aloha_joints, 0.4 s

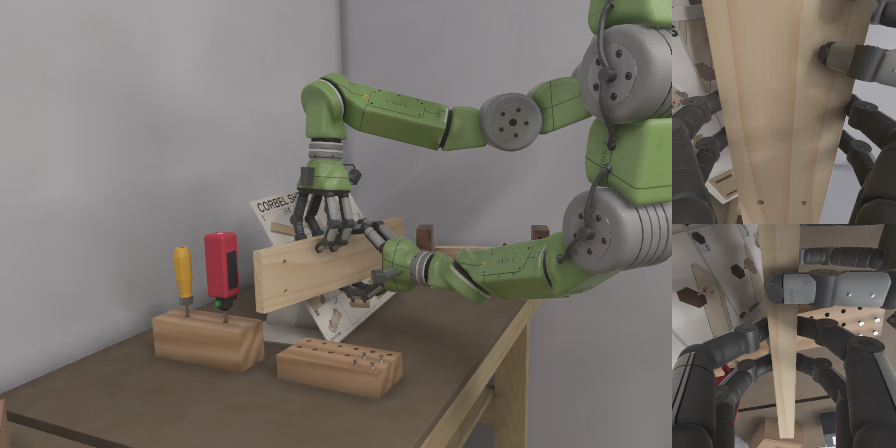R joints -24 17 41 47 142 126 -6, 562 43 192, 3 13 -99, -97 23 0, 11, tips 18 -14 143, 18 13 144, -18 14 143, -18 -14 144. L joints -38 -13 10 77 50 35 116, 540 -28 157, 97 -23 0, 0 0 100, 92, tips 18 54 146, 18 -54 146, -18 -54 147, -18 54 146. Torso joints 826. Base. Camera 22 981 420, 47 -87 -17, -88 -47 -4
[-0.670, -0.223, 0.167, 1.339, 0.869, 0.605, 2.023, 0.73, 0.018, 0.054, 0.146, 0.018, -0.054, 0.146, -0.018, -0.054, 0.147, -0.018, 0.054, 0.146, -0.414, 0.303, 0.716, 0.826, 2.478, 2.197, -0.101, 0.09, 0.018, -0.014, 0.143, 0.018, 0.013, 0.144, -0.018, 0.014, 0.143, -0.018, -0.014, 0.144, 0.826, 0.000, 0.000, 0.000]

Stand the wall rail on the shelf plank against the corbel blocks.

[-0.668, -0.224, 0.165, 1.340, 0.864, 0.604, 2.030, 0.81, 0.018, 0.062, 0.146, 0.018, -0.062, 0.147, -0.018, -0.062, 0.147, -0.018, 0.062, 0.146, -0.414, 0.303, 0.720, 0.826, 2.475, 2.202, -0.103, 0.00, 0.018, 0.033, 0.104, 0.018, -0.044, 0.081, -0.018, -0.044, 0.078, -0.018, 0.044, 0.079, 0.826, 0.000, 0.000, 0.000]
